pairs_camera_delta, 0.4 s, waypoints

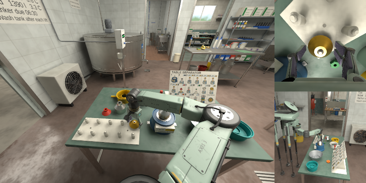R -19 224 651, 0 81 58, -78 -36 51, 86. Base. Camera 588, 0 -81 -58

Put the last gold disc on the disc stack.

position x=+0 y=+0 z=+0 rotation rx=+0.3 ry=+0.2 rz=+0.1 grip=-16 | base forward=+0 left=+0 turn_left=+0.0
